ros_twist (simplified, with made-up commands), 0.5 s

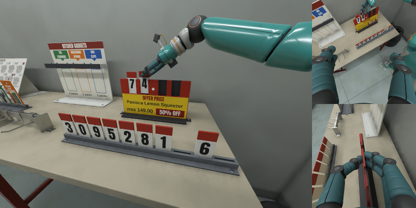R 652 3 1000, 30 74 -60, 93 -37 0, 0, tips 0 -9 145, 12 7 146, -12 8 146. L 292 319 1283, 50 -41 -76, -74 -66 -13, 126, tips 0 75 145, 12 -74 147, -12 -74 147. Base. Head -5 23. Camera 200 -7 1054, 92 -7 -39, -8 -100 0

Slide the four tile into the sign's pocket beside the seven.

right_twist: {linear: {x: 0.000, y: 0.000, z: -0.001}, angular: {x: 0.00, y: 0.00, z: 0.00}}
right_gripper: {position: 0.022}
right_thumb: {thumb_x: 0.000, thumb_y: -0.030, thumb_z: 0.003}
right_index: {index_x: 0.000, index_y: 0.029, index_z: 0.003}
right_middle: {middle_x: 0.000, middle_y: 0.031, middle_z: 0.002}
left_twist: {linear: {x: 0.000, y: 0.000, z: 0.000}, angular: {x: 0.00, y: 0.00, z: 0.00}}
left_gripper: {position: 0.126}
left_thumb: {thumb_x: 0.000, thumb_y: 0.000, thumb_z: 0.000}
left_index: {index_x: 0.000, index_y: 0.000, index_z: 0.000}
left_middle: {middle_x: 0.000, middle_y: 0.000, middle_z: 0.000}
cmd_vel: {linear: {x: 0.000, y: 0.000}, angular: {z: 0.000}}
head: {pan: 0.00, tilt: 0.00}
